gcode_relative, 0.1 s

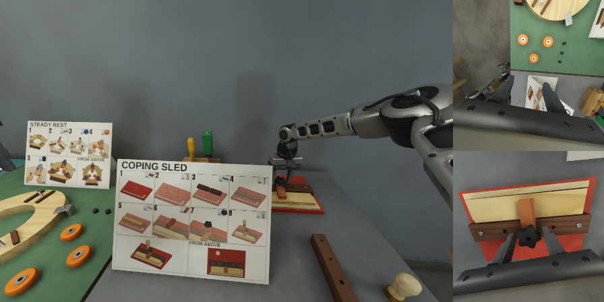R 525 -382 79, 0 0 -100, 23 97 0, 55. L 449 320 324, 0 0 -100, 87 -49 0, 58. Base. Head -17 29. Camera 127 -27 485, 84 -26 -48, -30 -96 0

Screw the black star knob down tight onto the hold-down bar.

G4 P0
